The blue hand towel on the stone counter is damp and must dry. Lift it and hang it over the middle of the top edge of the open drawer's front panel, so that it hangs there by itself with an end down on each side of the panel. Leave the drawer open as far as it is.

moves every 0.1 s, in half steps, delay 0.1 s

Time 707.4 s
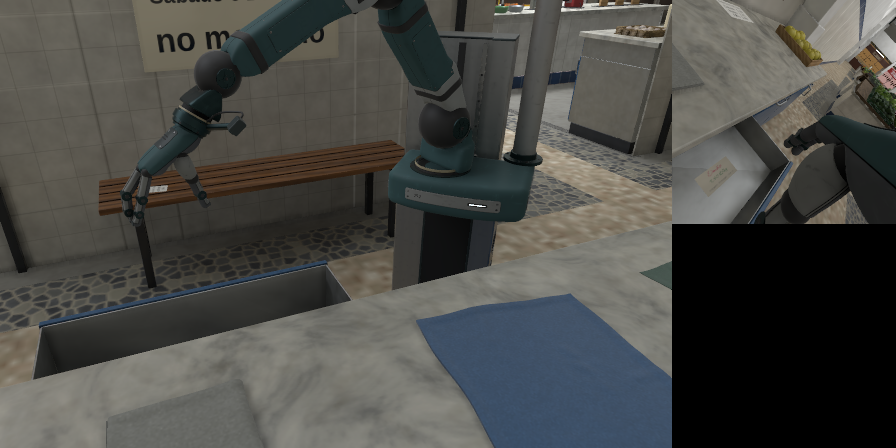C527 R434587444500600500416500446096t515488623i521606624m504606625e526503506

hold
Rm500498500
Ri498500500m500481499
Ri496500500m500456485
Ri495500500m501444462
Rm502457456
Ri498500500m502480467
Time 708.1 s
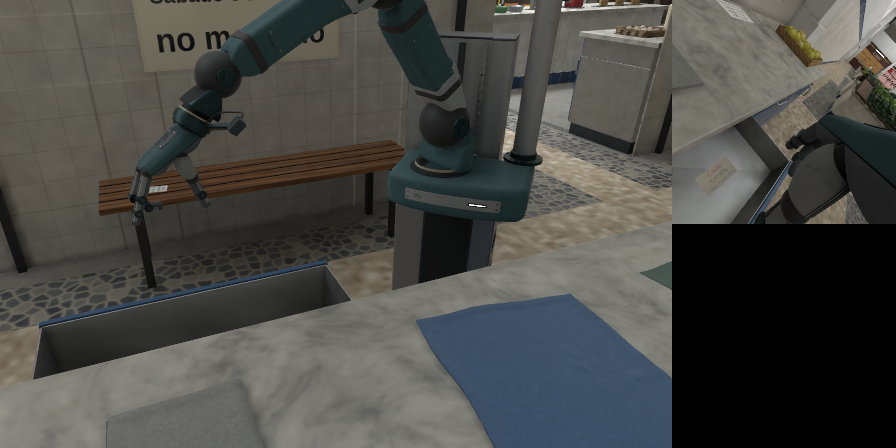C527 R434587444500600500416500446077t515488623i517605624m505554601e526503506

Rm501495486
Rm501498493
Rt500501500i499499500m500500495
R514502493496502500500t500511501i499489501
R537504483492504501500t500512501
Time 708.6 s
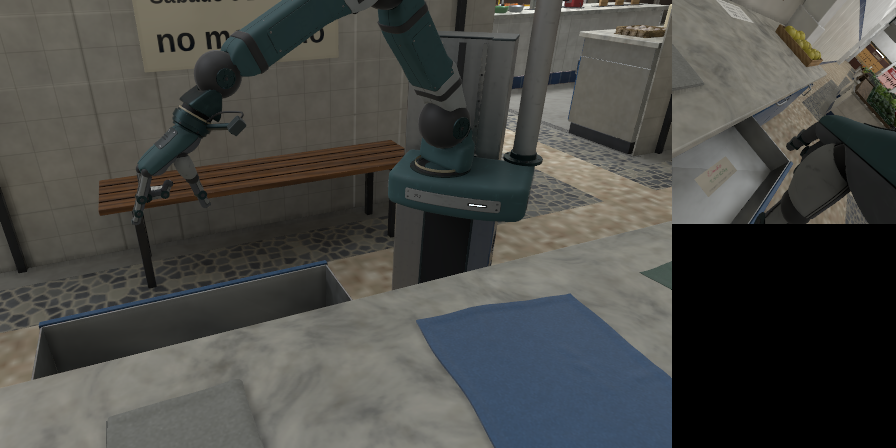C527 R434587444500600500416500446070t515489623i515604624m506543575e526503506

R560506472488504499500t500506502i500494502
R576510464484506497500t500514501i501486501m500500498
R587512459482506497500t500505500i500494500m500500499
R595512459480506497500t501516500i501485500m500500498
R599512457478504496500t501521498i501480498m500500497
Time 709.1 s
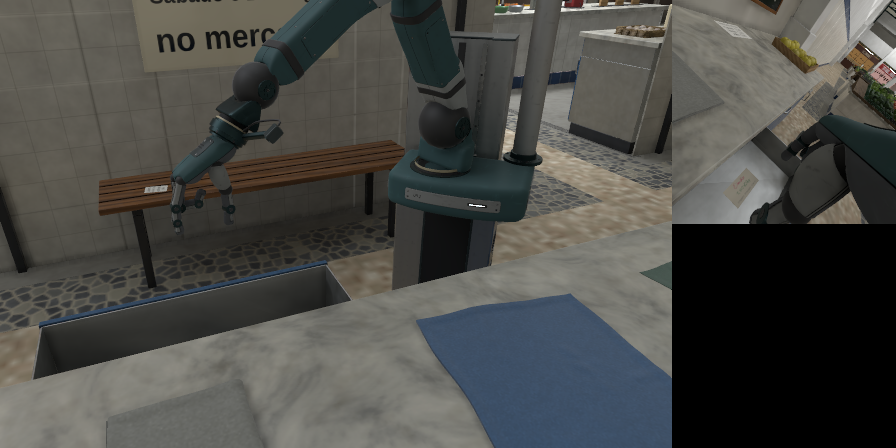C527 R452589435501599487413494450045t515505625i515586626m506544573e535499508

R601514458477504494500t500500499i500499500m500500501
R601516458479502493500t499490499i499512499
R603516460479500493500m500500503
R604518462479498491500i500509499
R606518464479498491500
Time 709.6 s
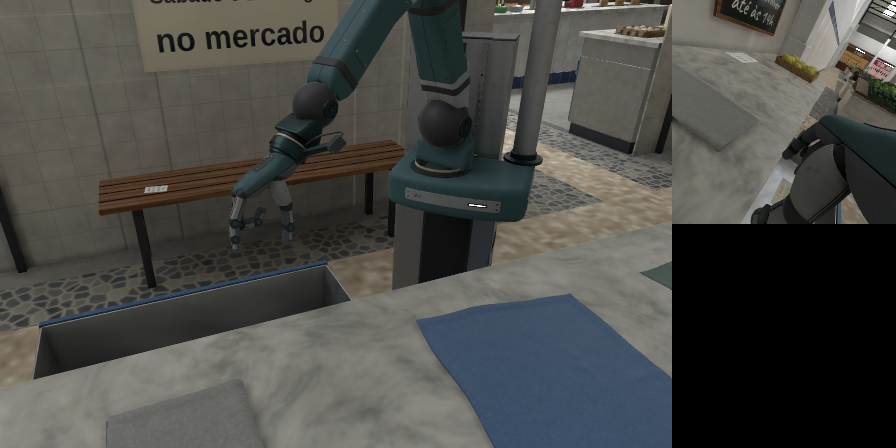C527 R477593425505595468412489454047t515505624i515590626m506544574e545495510

R606518466481496489500
R606518466481494489500
R606520468483494489500
R606520470483492487500
R608520474483492487500
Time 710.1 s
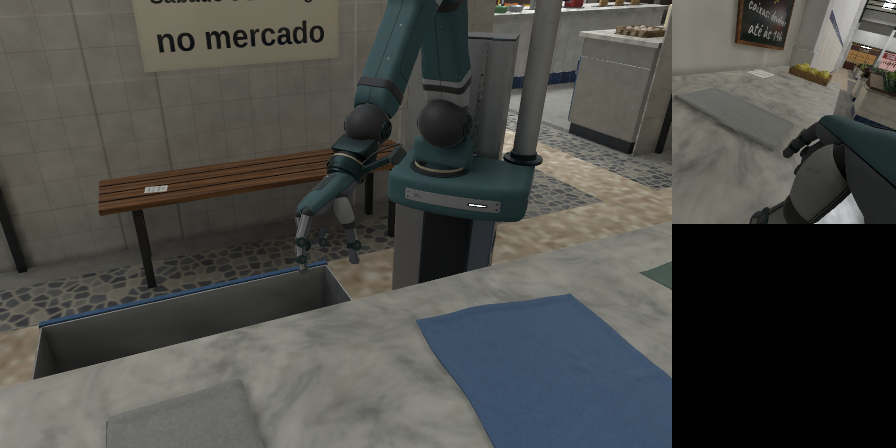C527 R503598418514588454413489452049t515503624i515591625m506544574e552493511

R609520476485490487500
R609520478485490487500
R609522480487488487500
R609522482487486487500
R609524484489486485500
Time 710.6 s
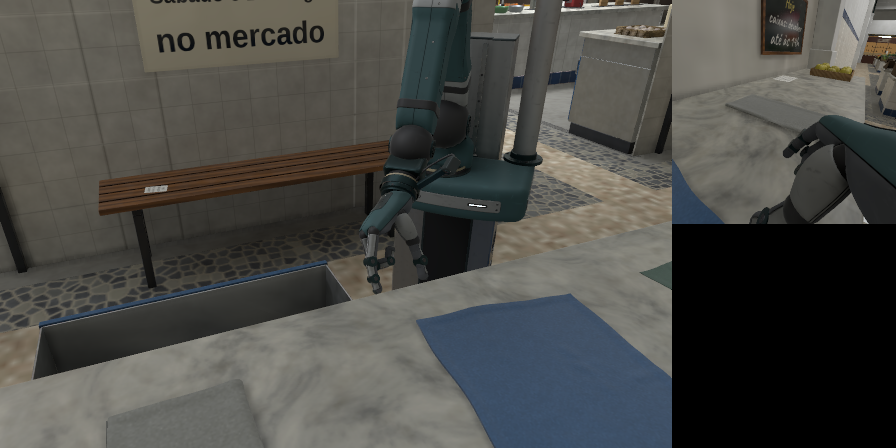C527 R530603412528579445416492446049t515503624i515591625m506544574e555494508

R611524486489486485500
R609524488489484487500
R610524490491484487500
R610524492493482486500
R602522495493484486500
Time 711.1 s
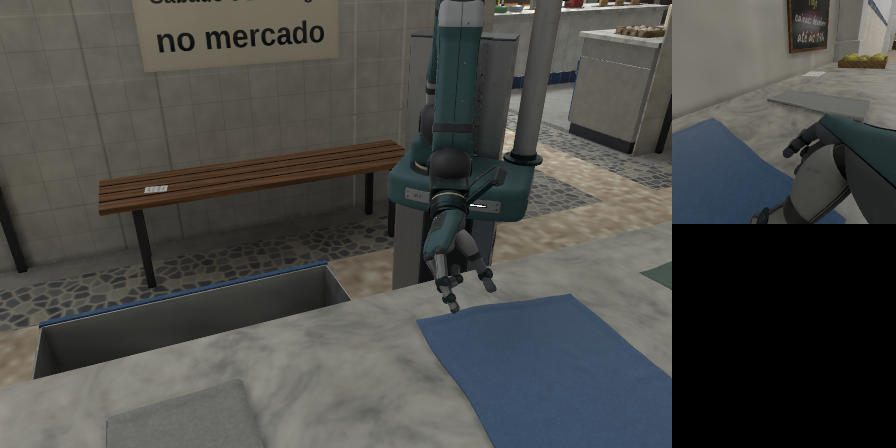C527 R558608410544569443423496436049t515503624i515591625m506544574e559496500

R592522497495484488500
R578518498495486490500
R566514499497488492500
R544510501498492494500
R522504500
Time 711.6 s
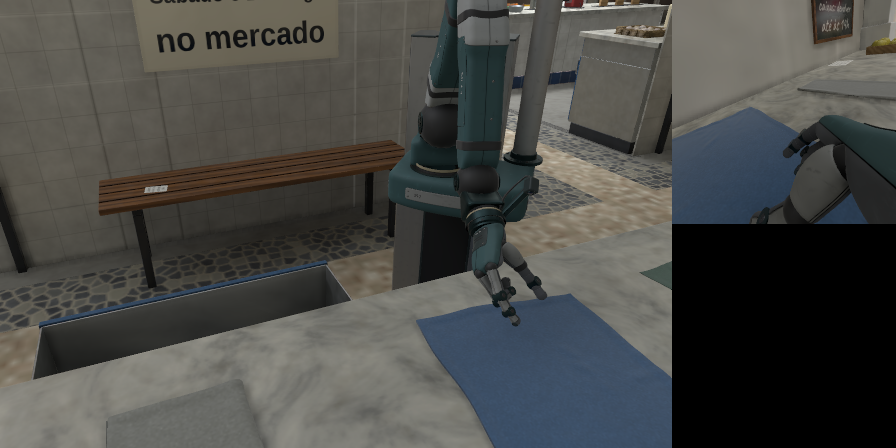C527 R578612410556563446431500428049t515503624i515591625m506544574e565499492

hold
hold
R500502500
R498518504
R497534510
R495546514
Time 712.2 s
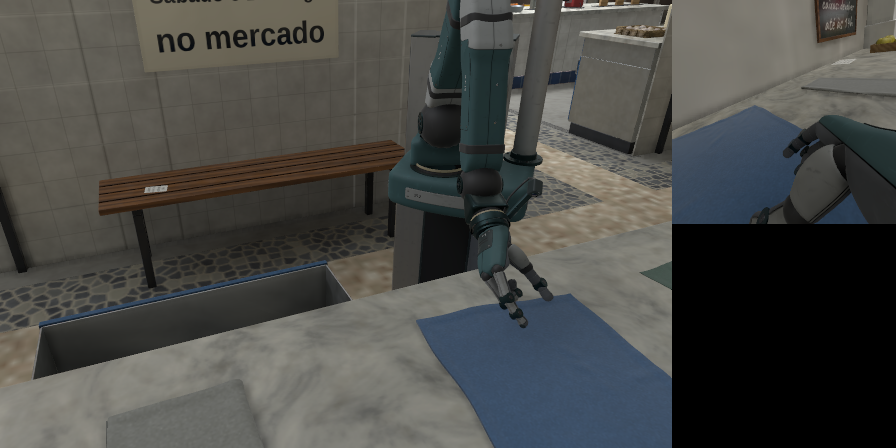C527 R579614410557563447432500427049t515503624i515591625m506544574e566500489

R495548514
R495546514500500500500
R497540512
R499532510
R499524508
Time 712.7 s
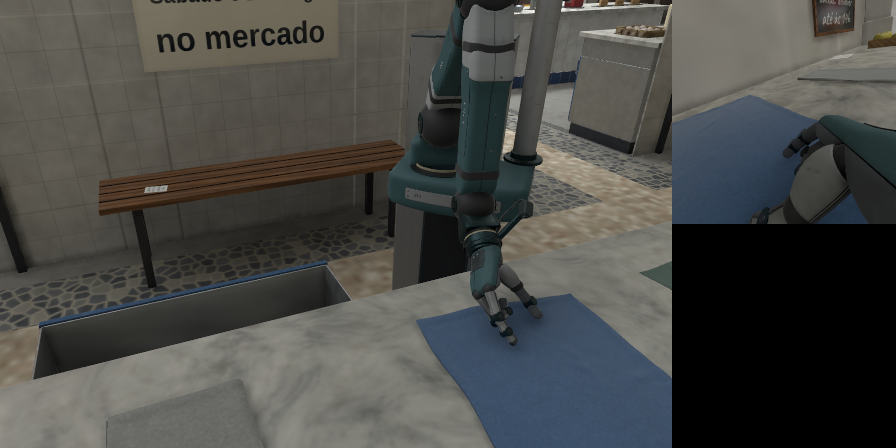C527 R578625414556563446431500427049t515503624i515591625m506544574e566508478

R498514504502500500500
Ri498499500
Rt495499500
hold
Rt495505500i497493500
R500506500t496505500
R500504498i498494500
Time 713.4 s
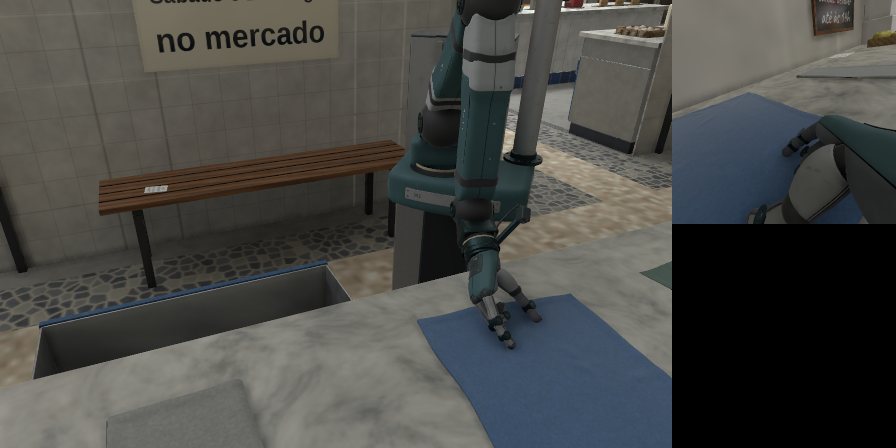C527 R578627414556562446431500428048t519504625i517590625m506544574e566510475

Rt496505500i498494500
Rt497504500i499494500
Rt497504500
Rt497504500i498494500
Ri498494500
hold
Rt497503500i499495500
Rt497503500i499495500
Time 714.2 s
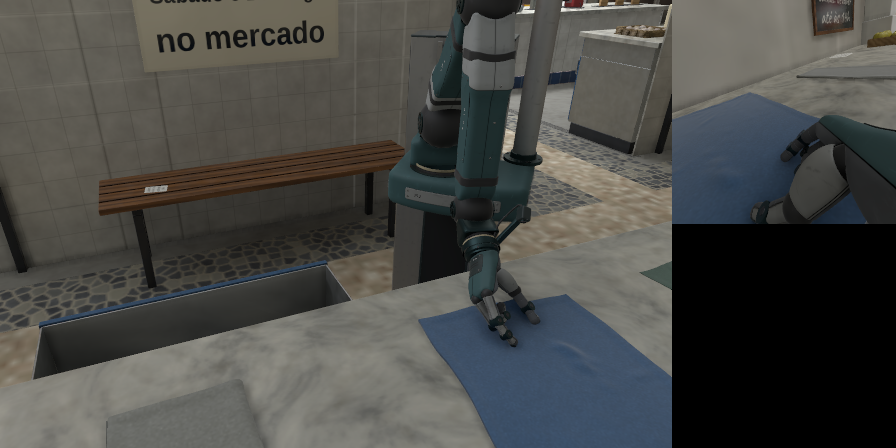C527 R578627414556563446431500428038t518510625i516582625m506544574e566510476

Rt497504500i499495500
Ri499495500
Rt497504500i499501500
hold
Rt498504500
Rt497504500
hold
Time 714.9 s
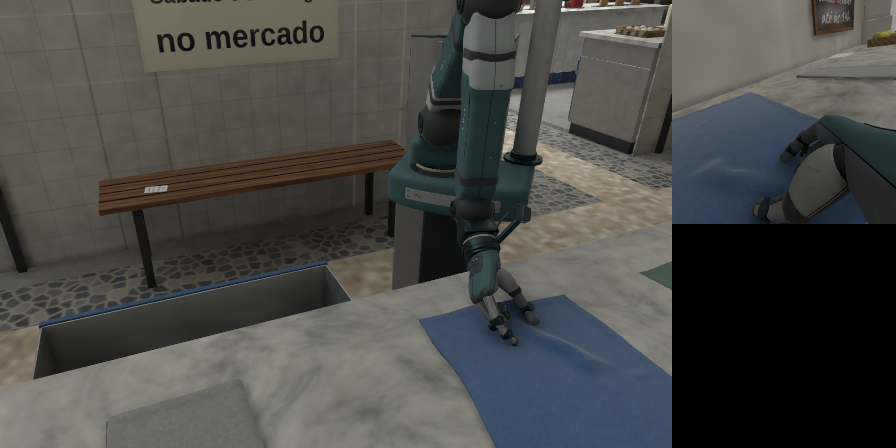C527 R578627414556563446431500428033t518514625i516581625m506544574e566510476

Rt497504500
Rt497504500
hold
Rt497505499
hold
Rt497505499
hold
Rt497503500
Rt497503500
hold
Rt497500500
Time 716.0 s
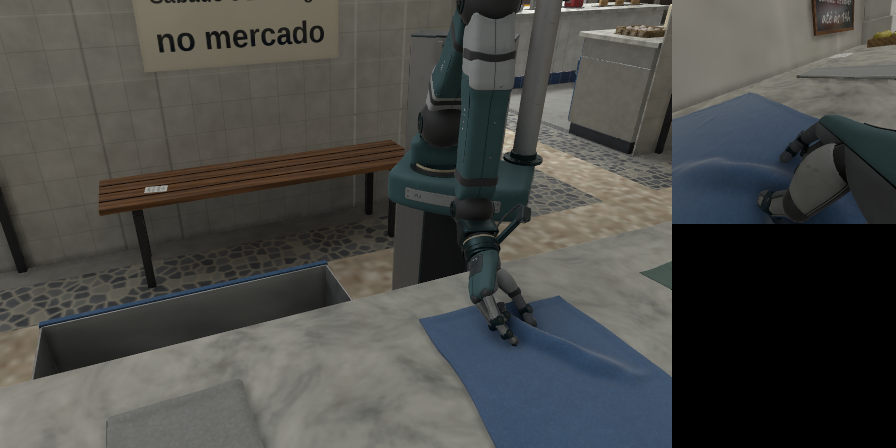C527 R578627414556563446431500428024t518523624i516581625m506544574e566510476

Rt498508498i500490499m500500499
Rt499519495i501479496m500500497
Rt500527491i502470493
Rt500524492i501475493m500500497
Rt500516494i501484495m500500497
Rt500514495i501487496m500500497
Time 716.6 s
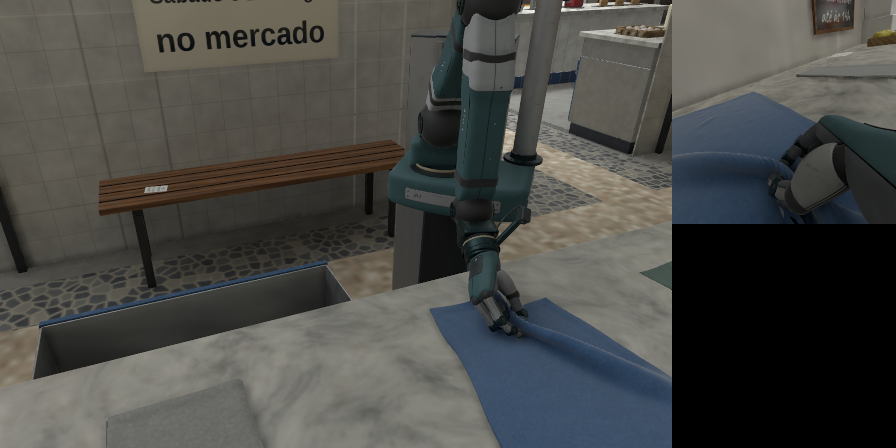C527 R578628414556563446431500428000t518541620i517559622m506544571e566510476

R500502500t501515494i502486495m500500497
Rt501516494i502484494m500500497
Rt501517493i503483493m500500497
Rt501518493m500500497
Ri503482493m500500497
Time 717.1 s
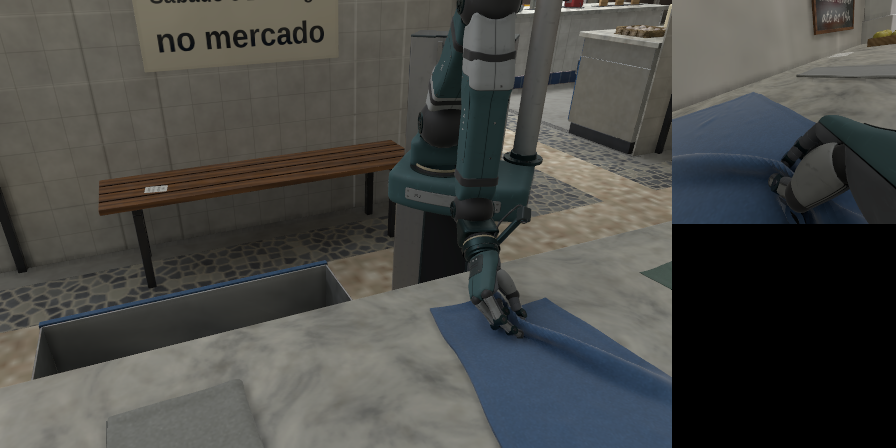C527 R578628414556563446431500428000t518543621i517559623m506544566e566510476

Rm500500497
Rt500518492i501480492m500501498
R500500498500500500500
R498484494t501519492m500501499
R493466488500502500500i504479491
R491440481t502520491
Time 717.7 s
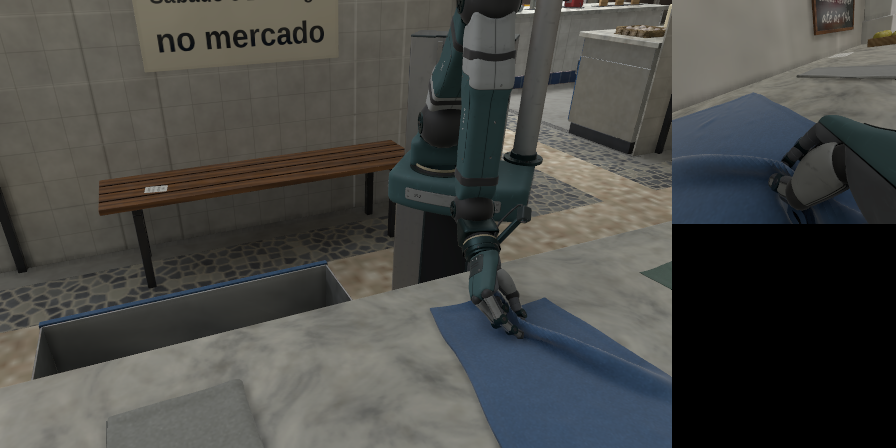C527 R578627414556563446431500428000t517543621i516560624m506545563e566509477

R486424477500504498500i504478491
R480408475500506498500
R472400476500506500500
R466394478500508500500t502521490
R460394481498510500500i504477490
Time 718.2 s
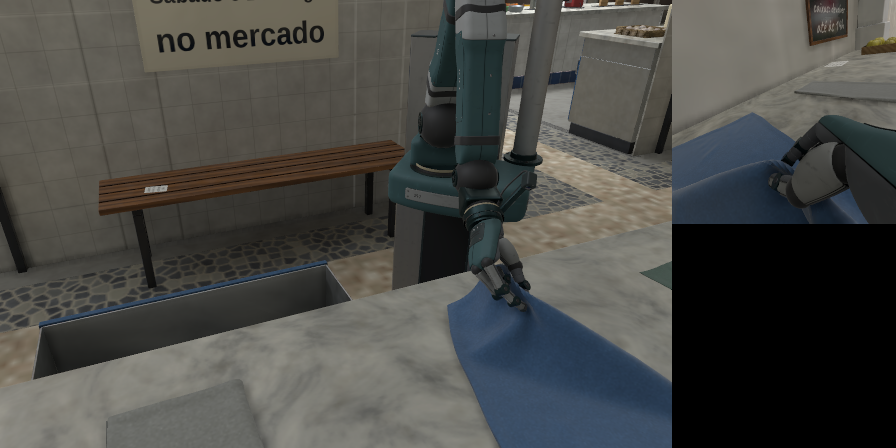C527 R574607408555562444428500430000t517543622i516560624m506545563e564497497

R453394485498512500500
R447398490500512500500
R441398494500514500500
R438402499500514500500
R434406501500516500500
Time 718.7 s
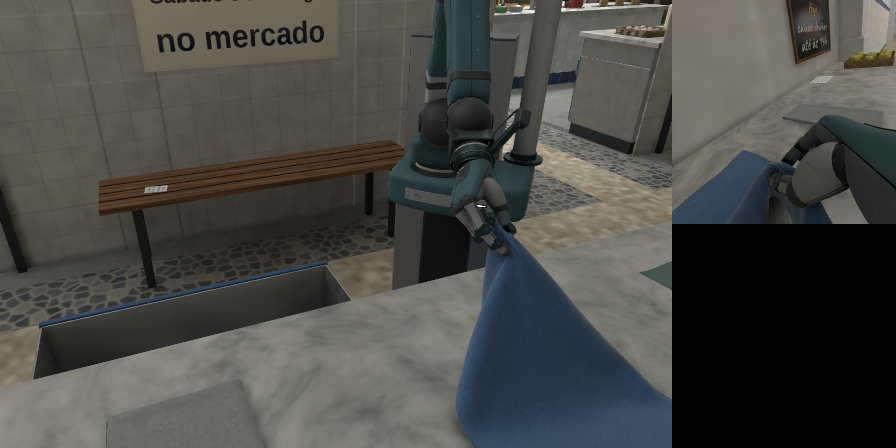C527 R562580404549562438422500438000t516544622i516560624m506545562e563491521

R430406503498516500500
R428408505498516500500
R426408507500516500500
R426408507500516500500
R426408505500516500500
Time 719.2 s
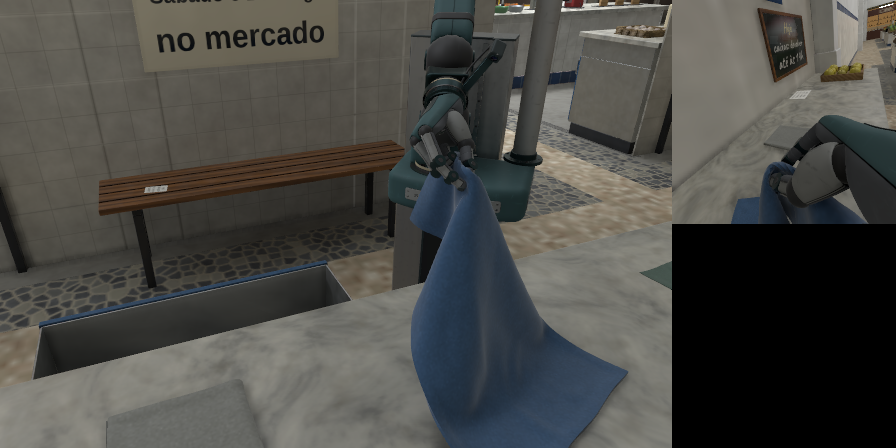C527 R545556405540561432414500449000t516544622i516560624m506545562e565491535

R424408508500516500500
R423412510500516500500
R417418516498518502500
R413426520498520500500
R406438529500522500500
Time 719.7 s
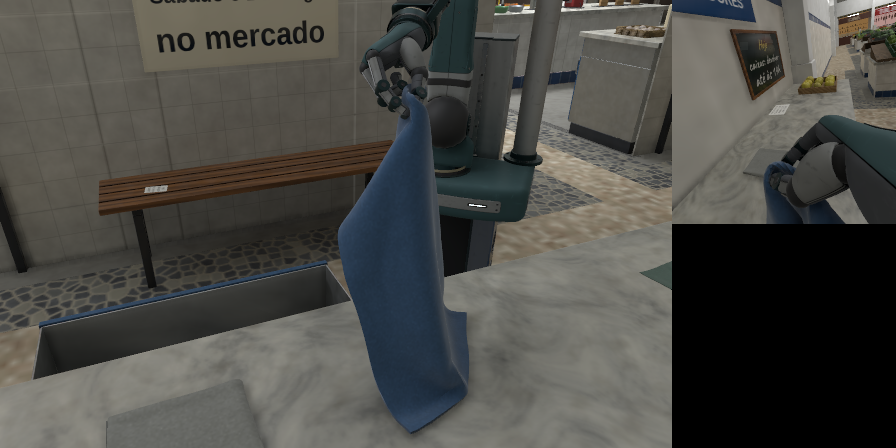C527 R526533406530561427407500462000t516544622i516560624m506545562e568491539

R400450537500524500500
R397466546498524500500
R396480552498526502500
R396496558500526502500
R398508562500526500500
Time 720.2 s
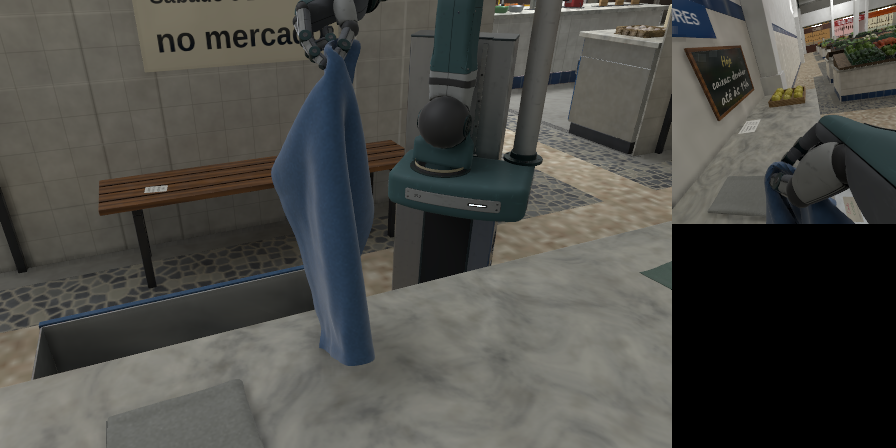C527 R501521415515560422402500482000t516545622i516561625m506545562e569491538

R398518564498526500500
R399524566498526500500
R401526565500526500500
R401526565500526500500
R403524565500524502500
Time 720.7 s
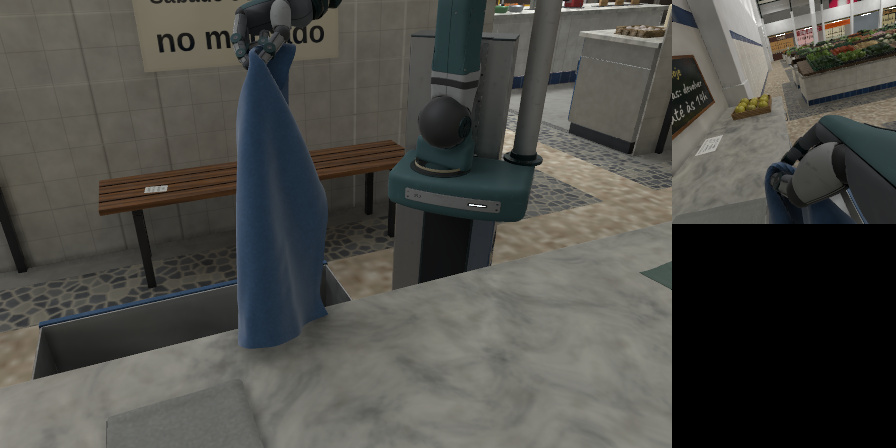C527 R476525430497560420400501504000t515545621i516561625m506545562e569491535

R405524565500524502500
R412522561498522502500t503520491
R422520554498518500500
R437516543500514500500
R450514534500512500500i504475489
